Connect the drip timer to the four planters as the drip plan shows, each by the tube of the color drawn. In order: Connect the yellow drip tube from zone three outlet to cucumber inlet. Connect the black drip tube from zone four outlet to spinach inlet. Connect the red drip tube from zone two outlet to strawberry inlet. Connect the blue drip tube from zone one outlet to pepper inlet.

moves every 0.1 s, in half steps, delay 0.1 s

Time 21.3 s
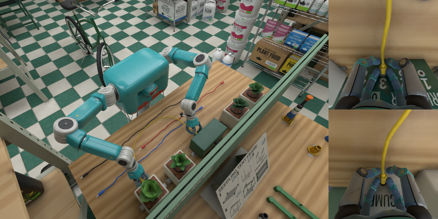C553 R461727299525593472596474499018t500486623i515500624m500517624r483500624e383654337 L541727371525593472509527596018t500514624i516500623m500483624r484500624e553655450

Rt500505500i494500499m500500499r500500499 Lt500494500i495500500m500500499r500500499
Rt500500499i494500499 Lt500497499i495500500
Rt500505497i491500495m500489495r510500496 Lt500494497i493500497m500509496r509500496
Rt500514491i478500486m500475487r523500488 Lt500484491i479500487m500524488r524500488
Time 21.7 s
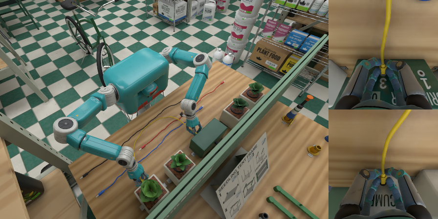C553 R461727300525593472596474499016t500487623i512500624m500516623r483500623e383654337 L541727371525593472509527596015t500512624i513500624m500483623r484500623e553655450

Rt500519489i473500481m500470482r529500483 Lt500477484i469500476m500533478r533500478
R503496497t500518489r527500483 L505498496t500481487i474500481m500528482r528500482
R511498488 L511498488i475500482m500528482
R518498481t500518488i473500480m500472481r528500481 L520498480t500481487i474500480m500529480r529500480
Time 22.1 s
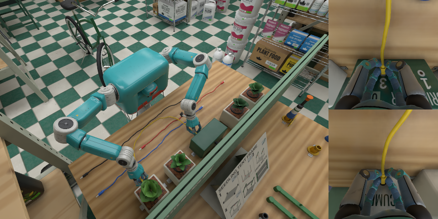C553 R461727299525593472597474499011t500489622i511500623m500514623r485500623e384654337 L541727371525593472509526596012t500510623i511500623m500485623r486500623e553656450

R521498476t500520486i470500476m500469477r531500478 L526498472t500479485i471500477m500532477r532500477e491506489
R521498476t500523484i468500473m500466474r533500475 L527498471t500476483i468500474m500535474r534500473e492506491
R518498481t500524483i467500471m500465472r535500473 Lt500475482i467500472m500536472r536500472
hold
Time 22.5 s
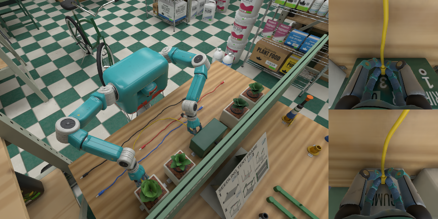C553 R462727298524593473597475499011t500489622i510500623m500514623r485500622e386654336 L542727370524593473509525596011t500510623i511500622m500485623r486500623e551657449

hold
R514498485 L518498481
R509498492 L511498491
R503498497 L502498499
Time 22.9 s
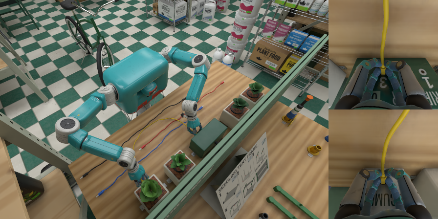C553 R462727298524593473597474499011t500489622i510500622m500514623r485500623e386654336 L542727370525593473509526596011t500510623i511500622m500485623r486500623e552656449

R497498503 L497498505
R495498507e495494504 L495498507
Lt500478484i470500476m500534475r533500475
Lt500477483i469500474m500535473r534500473
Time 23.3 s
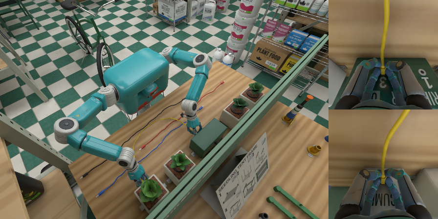C553 R462727299525593472596473499011t500490622i510500622m500514623r485500623e384653337 L542727370525592472509527596011t500509622i511500622m500485623r486500623e552655450

Lt500476482i467500472m500536471r535500471
hold
Rt500520486i470500476m500468476r532500477 Lt500479484i471500476m500533475r532500475
Rt500508494i485500489m500482489r518500489 Lt500492493i485500489m500519488r518500488
Rt500493500i505500499m500501499r500500499 Lt500507499i504500499m500500498r499500498
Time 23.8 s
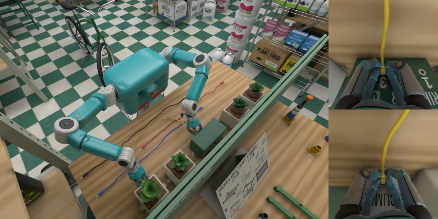C553 R462727299525593472596473499011t500489622i510500622m500514623r485500623e384653337 L542727370525592472509527596012t500510622i511500622m500485623r486500623e552655450

Rt500488501i512500500m500508500r493500500 Lt500513501i512500501m500493500r491500500
Rt500488502i513500501m500509501r492500501 Lt500513502i513500502m500492501r490500501
Ri511500502m500509501r492500501 Lm500492501r491500501
Rt500498501i505500501m500504501r496500501 Lt500503500i504500500m500496500r496500500
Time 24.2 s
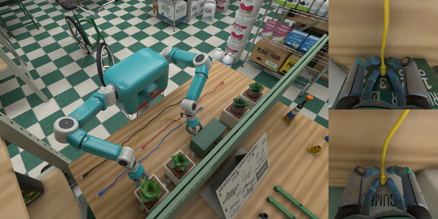C553 R462727299525593472596474499031t500477623i522500623m500522623r478500623e384653337 L542727371525593472509527596032t500523623i522500623m500478623r477500623e552655450

Ri501500500m500501500r499500500 Lt500499500m500499500r499500500
R495486504t500501500m500499500r501500500 L495488504t500499500i499500500m500501500r501500500
R488468511i499500500 L491470511
R476450524500506500500 L479452524500496500500r501500500
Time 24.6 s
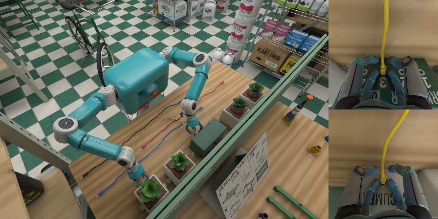C553 R461724300525593472596474499032t500477624i523500623m500523623r477500623e382653338 L541725372525593472509527596032t500523623i523500623m500477623r477500623e553653451

R456438541503516500500 L466442540501488502500
R439446543504530499500 L461446556501476504500e494446527
R424468532507542499500 L469466570501462507500
R415488519508550501500 L478484581501452507500
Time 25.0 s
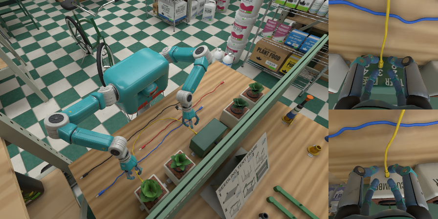C553 R449715308520593471594473478032t500477624i523500623m500523623r477500623e370652344 L534715383527593477491526596032t500523623i523500623m500477623r477500623e552643456

R413496510508552501500 L488496583502450509500
R413500507508554501500 L492500585502450509500
R415502506508554501500 L493502583502450509500
R413504504508554501500 L495504582502450509500e512478535
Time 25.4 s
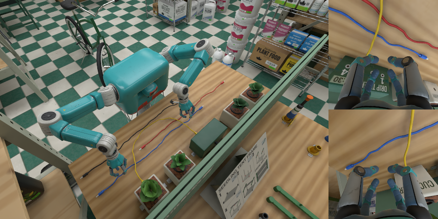C553 R430715309508595471578476442032t500477624i523500623m500523623r477500623e358657350 L532715401528595488455524586032t500523623i523500623m500477623r477500623e555638464

R412504503508552501500 L495504582501450510500
R412504503508554501500 L493504583501448510500
R413504504508554501500e462524533 L495504582502448509500
R415504503508554501500e462530533 L496504581502450509500
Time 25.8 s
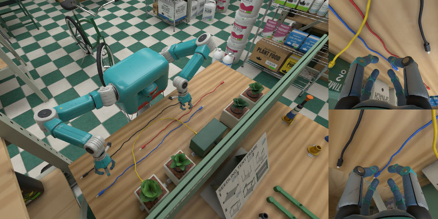C553 R409717310497597477544481412032t500477624i523500623m500523623r477500623e349661358 L531717421523597499422519560032t500523623i523500623m500477623r477500623e558635472

R413504502508552501500e465528533 L495506582502450509500
R415506503508550501500e469518535 L495508582502452509500
R416510505508550501500e472514535 L496510578502454509500
R423514504506544500500e475518532 L495514571501462507500
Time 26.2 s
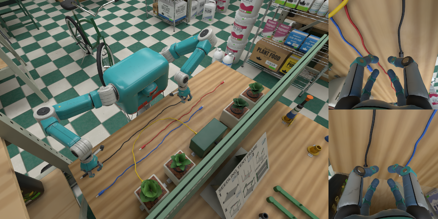C553 R390719311490599486509487401032t500477624i522500623m500523623r477500623e342666365 L530719438516598507405513530032t500523623i523500623m500477623r477500623e562633482

R428520502504532499500 L494520566501472504500
R440524505503520500500 L495524552500484503500
R460524506 L495522534501492502500
R481518503 L497516518
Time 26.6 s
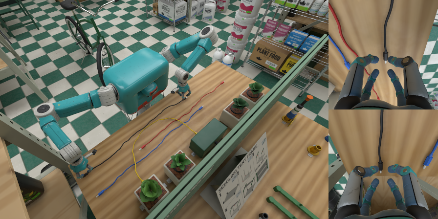C553 R380723312489599489496489401032t500477624i522500623m500523623r477500623e338669372 L529724447513599508403512519032t500523623i523500623m500477623r477500623e565634488

R492508499
R497500500500500500500
hold
hold
hold
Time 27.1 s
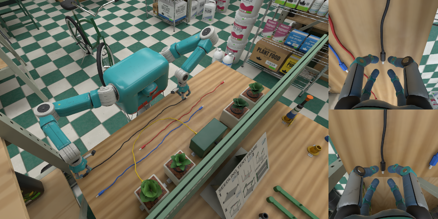C553 R379725312488599489496489401032t500477624i522500623m500523623r477500623e337669372 L529725448513599509403512519032t500523623i523500623m500477623r477500623e565635488

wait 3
R498512501 L500514500
R498528501 L500532500
R498538501 L500538503
R498536501 L500536503498502501500
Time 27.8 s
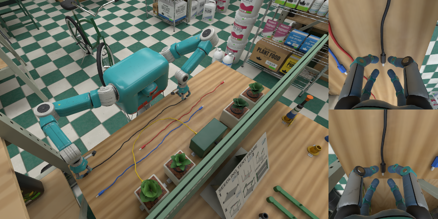C553 R379729312488599489496489401032t500477624i522500623m500523623r477500623e338669372 L529729448513599509403512519032t500523623i523500623m500477623r477500623e566638485

R498530501 L498530501
R498524501 L498524501500500500500e501512483
R499518498 L500518500e498506486
R498512501 L500512500
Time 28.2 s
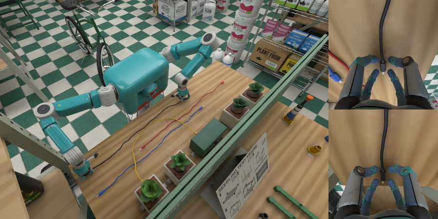C553 R379736312488599489496489401032t500477624i522500623m500523623r477500623e338669371 L529736448513599509403511520032t500523623i523500623m500477623r477500623e567641481

R500504500
hold
R500502500t500499500
Li501500500
Rt500504500i496500500m500496500r505500500 Lt500497500i496500500m500504500r504500500
Rm500495500 Lt500496500m500505500
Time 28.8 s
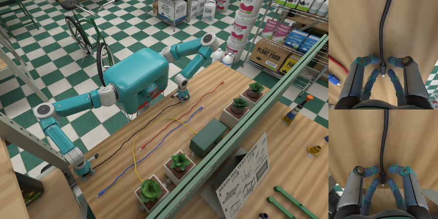C553 R379737312489599489496489401031t500478623i522500623m500523623r477500623e338668371 L529737448513599508403511520031t500522623i522500623m500477623r477500623e567641481

Rt500504500i496500500m500495500r506500500 Lt500496500i496500500m500505500r505500500
Rt500504500i496500500m500494500r506500500 L501502502t500496500i495500500m500506500r505500500
Rt500504500i496500500m500494499r506500499 Lt500496500m500506499r505500500
Rt500504500i496500500m500499499r501500499 Lt500496501i496500501m500503500r505500500
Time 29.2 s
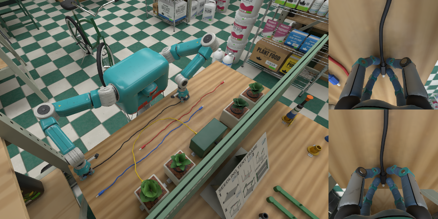C553 R379737312489599489496489401020t500484623i517500623m500517624r483500624e338669371 L529737448513599508403511520021t500517623i517500623m500483624r482500623e567641481

Rt500504500i496500500m500500499 Lt500496501i496500501m500500499r499500500
Rt500504500i496500500 Lt500496500i496500500r499500499
Rt500499500i496500500 Lt500499500i498500500m500502499r502500499
Rt500505498i493500497m500491497r509500497 Lt500493497i490500495m500513495r513500495
Rt500515492i479500487m500477488r523500488 Lt500493496i488500494m500514494r515500494
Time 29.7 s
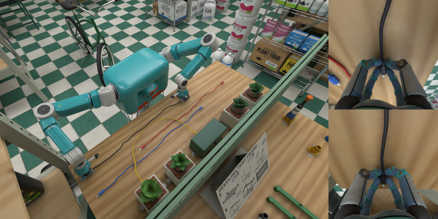C553 R379737312489599489496489401017t500487623i513500623m500517623r483500623e338669371 L529737448513599508403511520015t500513623i513500623m500484623r484500623e567641481

Rt500523484i469500475m500467476r533500476 Lt500492495i487500493m500514494r514500494
R498498501t500524483i467500473m500467475r533500474 Lt500495497i492500496m500509496r509500496
R498494501t500523483i468500473m500467474r534500473 L501498502
R498488501 L501492502
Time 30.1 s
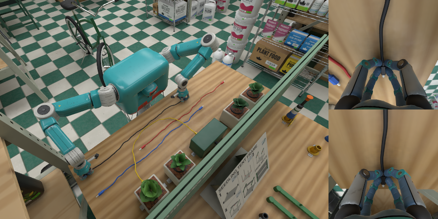C553 R379737312488599489496489401011t500490622i511500622m500515622r486500622e338669371 L529737448513599509403511520014t500513623i512500623m500485623r485500623e567641481

R500480500 L500480500
R500470500 L498470501i491500496m500510496r510500496
R498462501 L498462501t500493497i490500495m500511495r512500495
R498458501 L498458501t500492496i488500494m500513494r513500494
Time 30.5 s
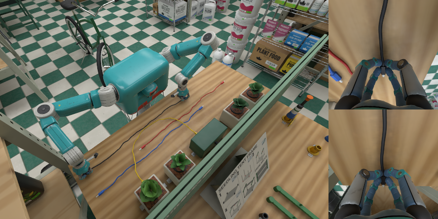C553 R379732312489599489496489401011t500490622i511500622m500515622r486500622e338668372 L529733448513599509403511520014t500513623i512500623m500485623r485500623e566638484

R500462500 L498460501t500491496i487500493m500514493r514500493
R498470501 L498470501t500491495i486500492m500515492r515500492
R498482501 L500484500t500490494i485500491m500516491r517500491
Lt500489494i484500491m500518491r518500491
